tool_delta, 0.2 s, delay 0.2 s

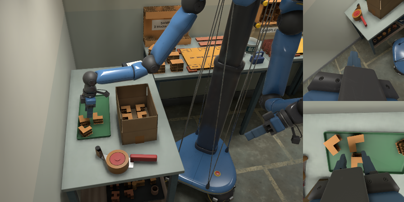R -315 956 980, -16 98 -6, -35 0 94, 45. L 392 711 619, -76 65 -4, 41 52 75, 0. Base. Camera 1048, 2 66 75, 100 -3 0

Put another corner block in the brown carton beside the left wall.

R499500508500500500500 L500500500500500500501
